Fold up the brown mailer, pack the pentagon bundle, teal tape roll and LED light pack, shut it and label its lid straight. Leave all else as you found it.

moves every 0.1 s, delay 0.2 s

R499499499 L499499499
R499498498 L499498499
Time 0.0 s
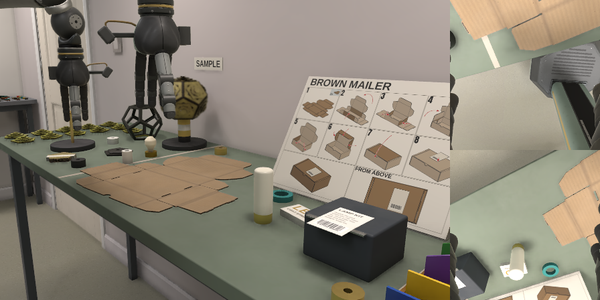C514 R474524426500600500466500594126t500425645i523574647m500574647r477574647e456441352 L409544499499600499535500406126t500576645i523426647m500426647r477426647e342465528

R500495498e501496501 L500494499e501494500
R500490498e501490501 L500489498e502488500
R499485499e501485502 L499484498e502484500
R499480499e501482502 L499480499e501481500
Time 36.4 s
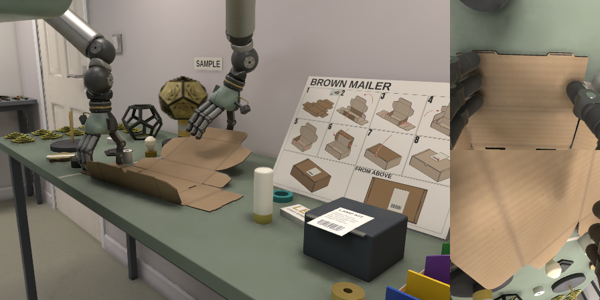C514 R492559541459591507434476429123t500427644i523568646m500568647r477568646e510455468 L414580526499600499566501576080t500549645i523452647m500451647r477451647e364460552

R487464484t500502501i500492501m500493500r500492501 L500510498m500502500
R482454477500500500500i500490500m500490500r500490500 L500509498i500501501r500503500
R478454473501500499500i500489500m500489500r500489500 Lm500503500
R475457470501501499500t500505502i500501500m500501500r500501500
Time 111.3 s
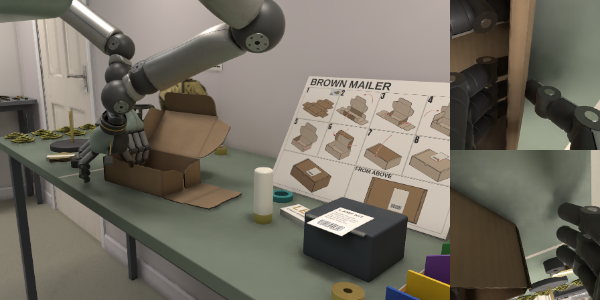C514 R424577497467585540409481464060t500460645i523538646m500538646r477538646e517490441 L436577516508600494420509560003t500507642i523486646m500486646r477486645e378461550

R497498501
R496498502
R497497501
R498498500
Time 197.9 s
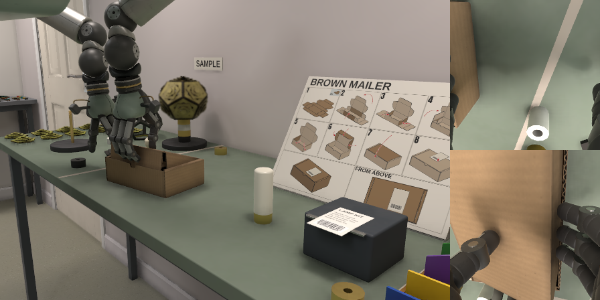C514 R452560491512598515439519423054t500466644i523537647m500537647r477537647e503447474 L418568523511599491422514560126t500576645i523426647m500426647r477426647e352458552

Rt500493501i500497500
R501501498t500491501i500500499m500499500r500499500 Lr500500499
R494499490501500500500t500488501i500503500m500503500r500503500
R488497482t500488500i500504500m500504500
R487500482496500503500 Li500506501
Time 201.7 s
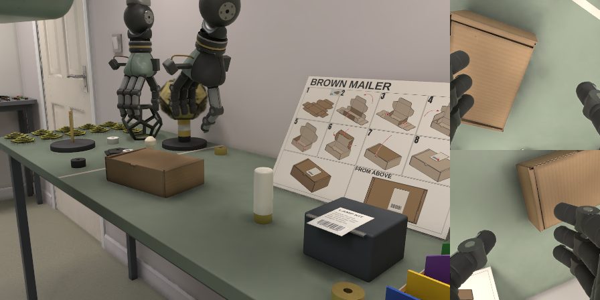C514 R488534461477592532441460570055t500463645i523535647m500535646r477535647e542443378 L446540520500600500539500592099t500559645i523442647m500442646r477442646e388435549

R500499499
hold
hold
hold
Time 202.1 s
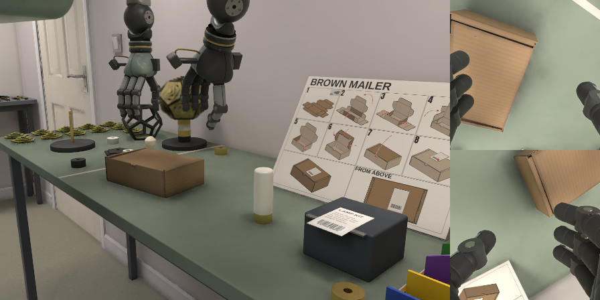C514 R492533459478591536453458578055t500463645i523535647m500535646r477535647e540444370 L447540520500600500539500592099t500559645i523442647m500442646r477442646e388436549

hold
R498499500 L498499499
R497500500 L497499500
hold
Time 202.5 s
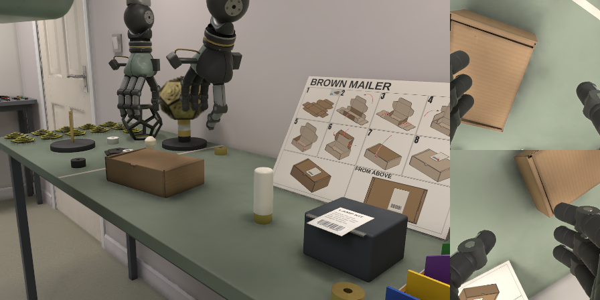C514 R492533459478591536453458578055t500463645i523535647m500535646r477535647e540444370 L447540520500600500539500592099t500559645i523442647m500442646r477442646e388436549

R498499500
hold
hold
B497501496
B488503484
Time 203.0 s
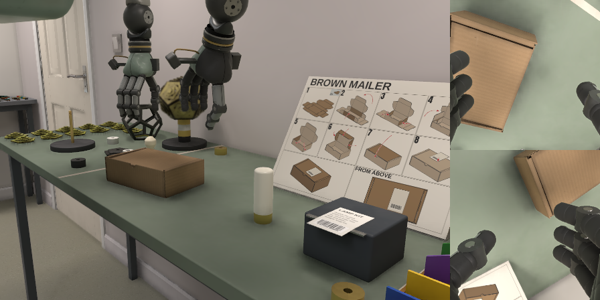C514 R491533459478591536453458578055t500463645i523535647m500535646r477535647e540444370 L446540520500600500539500592099t500559645i523442647m500442646r477442646e388435550

B476506469
B465509455
B456511444
B450513436
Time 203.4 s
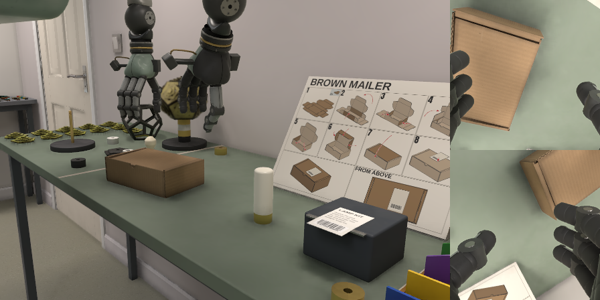C514 R490533453479591536457458580055t500463645i523535647m500535646r477535647e533444360 L448541515499600500543501590099t500559645i523442647m500442646r477442646e390435547

B447515430
B447515430
B450514433
B454513439
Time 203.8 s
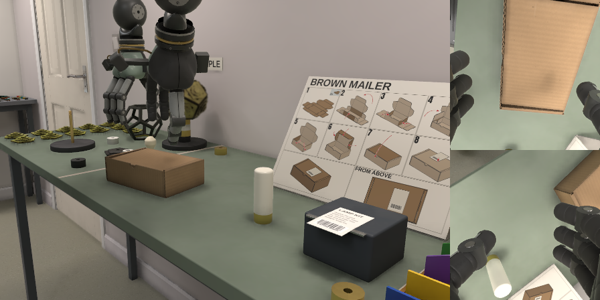C514 R476533420487591540473458586055t500463645i523535647m500535646r477535647e503444322 L447540489500600501560500580099t500559645i523442647m500442646r477442646e397435533

B461511448
B471508461
B482504475
hold
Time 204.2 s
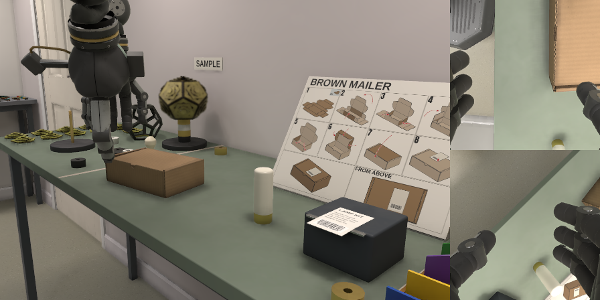C514 R458533393494591542489458590055t500463645i523535647m500535646r477535647e467444293 L442540467500600500573500568099t500559645i523442647m500442646r477442646e402436518

hold
hold
hold
hold
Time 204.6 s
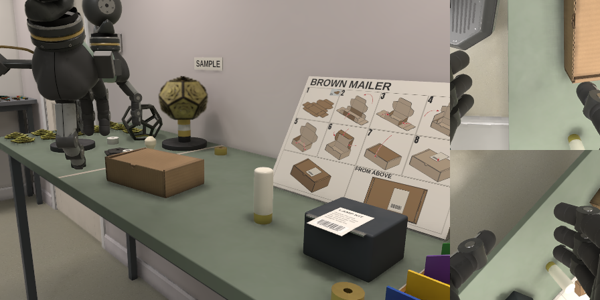C514 R454533387496591542493458590055t500463645i523535647m500535646r477535647e458444287 L441540462500600500576500565099t500559645i523442647m500442646r477442646e403436515

hold
hold
hold
hold
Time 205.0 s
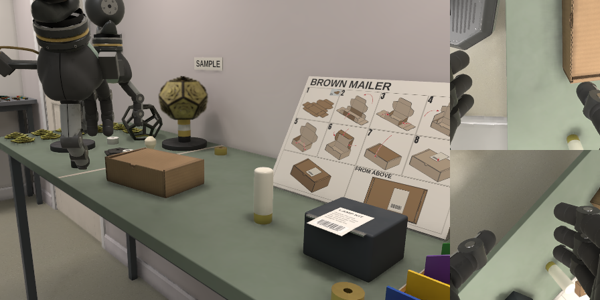C514 R454533388496591542493458590055t500463645i523535647m500535646r477535647e458444286 L441540462500600500576500565099t500559645i523442647m500442646r477442646e403435515

hold
R509501499502504499500 L499499511500498500500
R520503496504508498500 L500499523500495500500
R534506495506514498500 L502499539500491500500
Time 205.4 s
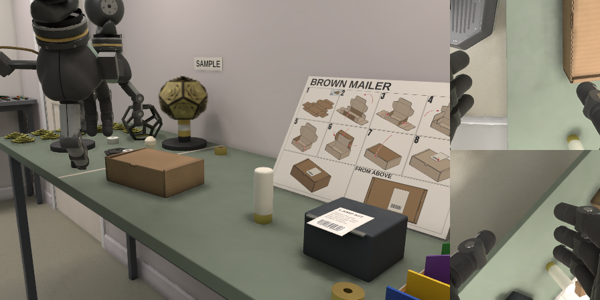C514 R455533388496591542493458590055t500463645i523535647m500535646r477535647e458444286 L442540462500600500576500565099t500559645i523442647m500442646r477442646e403436515

R546508494507518497500 L504499551500488499500
R551509493508519496500 L505499557500487499500
R551509493508519496500 L504500557500487500500
R551509492508520496500 L504499555500487500500e480498513
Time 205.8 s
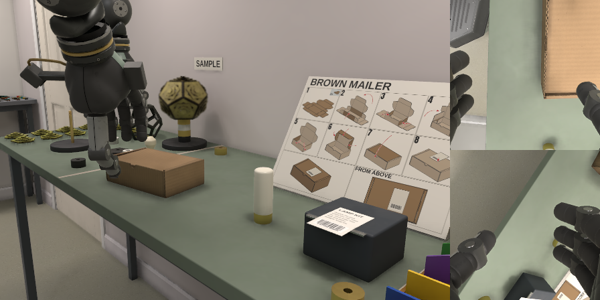C514 R469536386507587549509451587055t500463645i523535647m500535646r477535647e452445281 L443540478500600500568500574099t500559645i523442647m500442646r477442646e395435522

R551509492509520496500 L504499554500488500500e485498509
R551509492509520496500 L505499553500488500500e488500507
R550510493509520496500 L504500551500488500500e490503506
R550510494509520496500 L503499543500490499500e494502503
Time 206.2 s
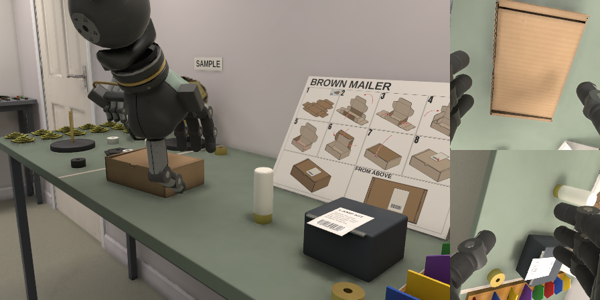C514 R493540383527579554529439574055t500463645i523535647m500535646r477535647e450446280 L445540502500600500552500585099t500559645i523442647m500442646r477442646e385435528

R549508494508519496500 L502499531500493499500
R539507495506516497500 L500499516
R526504497505511498500
R512502498503506498500
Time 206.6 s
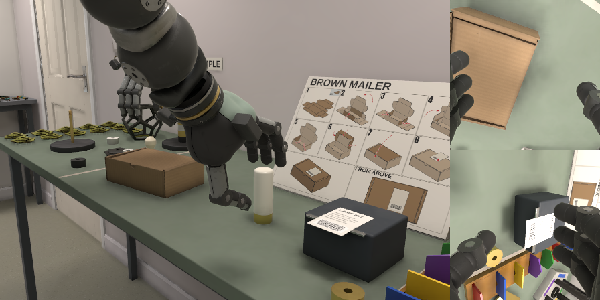C514 R516544380547571553545429554055t500463645i523535647m500535646r477535647e455449284 L447540521500600499539501592099t500559645i523442647m500442646r477442646e381435530

R502500499
hold
L499500501500499500500
L499500501
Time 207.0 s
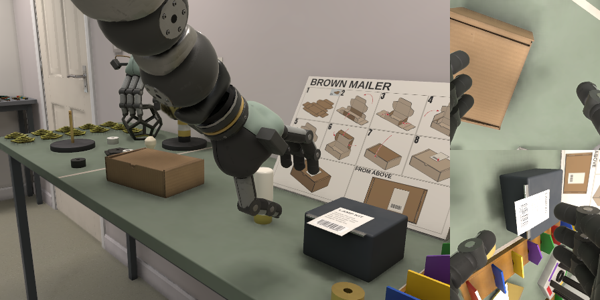C514 R524545379554567551549426546055t500463645i523535647m500535646r477535647e457450286 L447540522500600500539500592099t500559645i523442647m500442646r477442646e381435531

hold
R500501500501500499500t500501500i500498500m500499500r500498500
R505512499505501495500t500505500i500495500m500495500r500495500
R511526498510502489500
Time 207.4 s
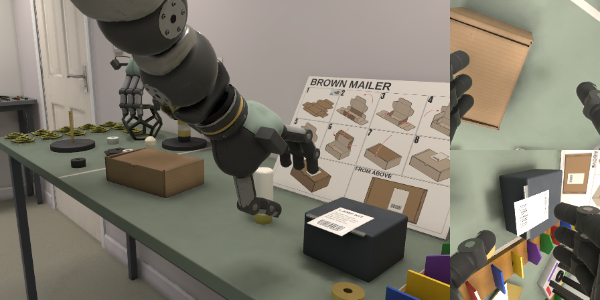C514 R524545379554567551549426546055t500463645i523535647m500535646r477535647e457450286 L447540522500600500538500593099t500559645i523442647m500442646r477442646e381435530

R517536498513503485500t500505500i500495500m500495500r500495500
R520539500514503483500t500505500i500495500m500495500r500494500
R520530507512502486500t500505500i500495500m500495500r500494500
R518517514508501491500t500505500i500495500m500495500r500494500
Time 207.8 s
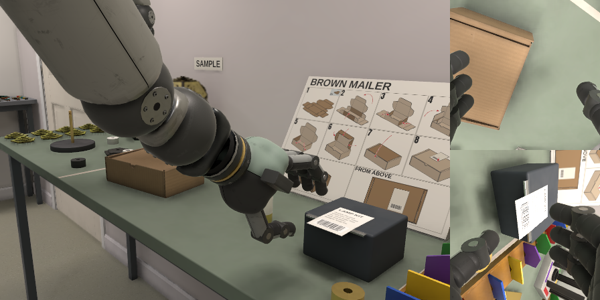C514 R529555379563552557539415535047t500467645i523530647m500531646r477530647e462459293 L447540522500600500538500593099t500559645i523442647m500442646r477442646e381435531

R515506514504500495500t500505500i500495500m500495500r500494500
R509501510501500498500t500505500i500495500m500495500r500494500
R504498505t500505500i500495500m500496500r500494500
Rt500505500i500495500m500495500r500494500
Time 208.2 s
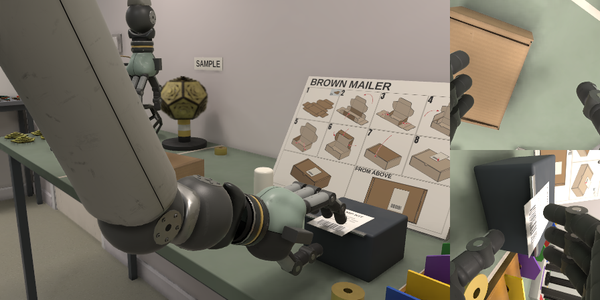C514 R538564384570535562526406523036t500472645i523525647m500525646r477524647e466474305 L447540522500600500538500593099t500559645i523442647m500442646r477442646e381435531

Rt500505500i500495500m500496500r500494500
Rt500505500i500495500m500496500r500494500
Rt500504500i500495500m500496500r500494500
R499499500t500504500i500495500m500496500r500494500
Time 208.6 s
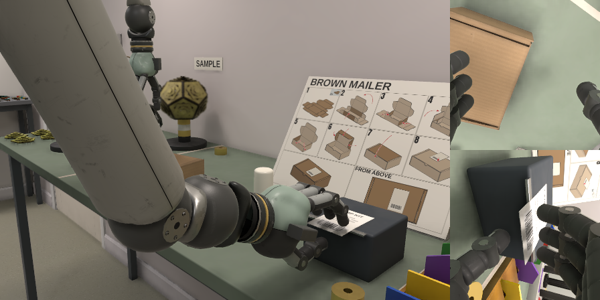C514 R539564385570534562526406523025t500477645i523519647m500520646r477517647e466474306 L447540522500600500538500593099t500559645i523442647m500442646r477442646e381435531

Rt500504500i500495500m500496500r500494500
Rt500504500i500495500m500496500r500494500
Rt500504500i500495500m500496500r500494500
Rt500504500i500495500m500496500r500498499
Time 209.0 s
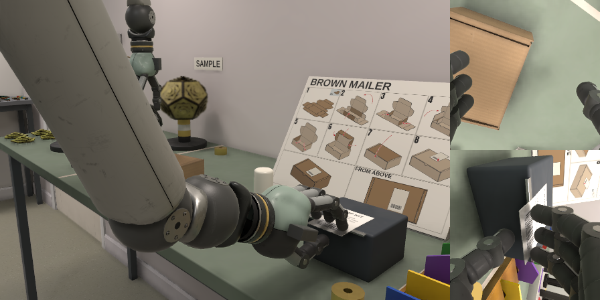C514 R539564385570535562526406523017t500481645i523514647m500516646r477510647e466474306 L447540522500600500538500593099t500559645i523442647m500442646r477442646e381435531

Rt500504500i500494500m500495500r500499499
R499500500t500504500i500495500m500495500
Rt500504500i500499499m500495500
Rt500504500i500500499m500495500
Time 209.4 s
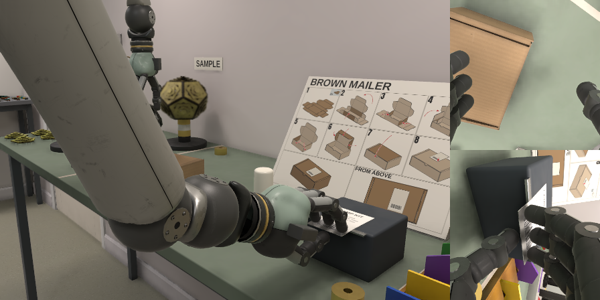C514 R539563385571534562526406523008t500486645i523508647m500511646r477508647e466474306 L447540522500600500538500593099t500559645i523442647m500442646r477442646e381435531

Rt500504500m500496500
Rt500505500m500500499
R499499500t500501499i500498499m500498499r500498499
R500496501t500503498i500497498m500496498r500496498
R501492502499500501500t500505497i500495498m500494498r500495498
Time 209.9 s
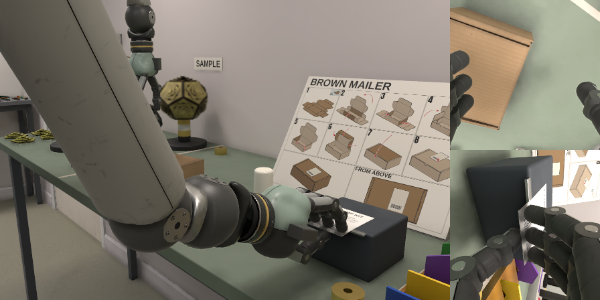C514 R539563385571534562526406523000t500490645i523509647m500508647r477508647e466474306 L447540522500600500538500593099t500559645i523442647m500442646r477442646e381435531

R501488502i500496499
R502485503499500501500m500496499
R502483504498500502500i500499500m500497499r500498499
R503480504497500503500i500499500r500499500e503482494
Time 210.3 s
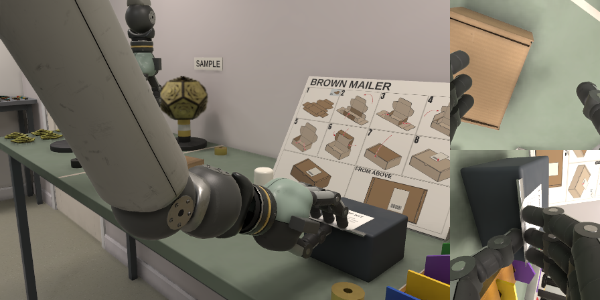C514 R540561385570536562527407523000t500491644i523506646m500506646r477506646e466472305 L447540522500600500538500593099t500559645i523442647m500442646r477442646e381435531

R502478504497500503500m500496499r500499500e503480494
R501476503497500504500
R500471500496500505500
R498465499496500505500m500495498
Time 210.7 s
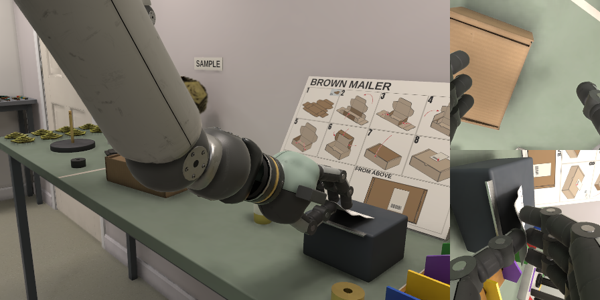C514 R541553387569541560530409527000t500492644i523504646m500507647r477504645e467465301 L447540522500600500538500593099t500559645i523442647m500442646r477442646e381435531

R496465498496499505500
R496469498496499504500
R497482498
R498494500499500501500
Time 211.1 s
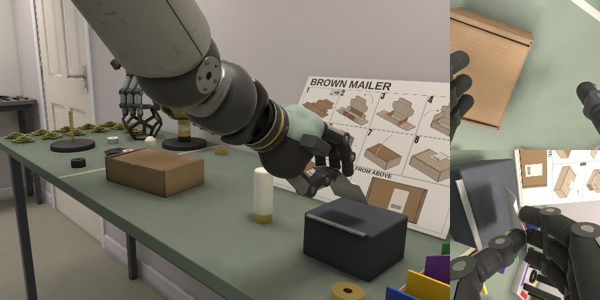C514 R541540387565549558537413532000t500492644i523504646m500506647r477503645e463455294 L447540522500600500538500593099t500559645i523442647m500442646r477442646e381435531

hold
hold
R495498506
R489497513
